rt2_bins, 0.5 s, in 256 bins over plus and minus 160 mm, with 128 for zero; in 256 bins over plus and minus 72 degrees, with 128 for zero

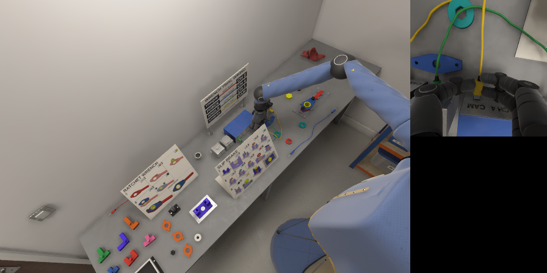R 849 -93 840, -1 -1 -100, -31 95 0, 7, tips 0 -16 158, 15 11 159, -15 15 160. Base. Camera 139 513 2245, 51 -14 -85, -47 -87 -14

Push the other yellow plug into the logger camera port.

0 134 129 129 128 128 128 255 128 128 128 128 128 128 128 128 128 128 128 128
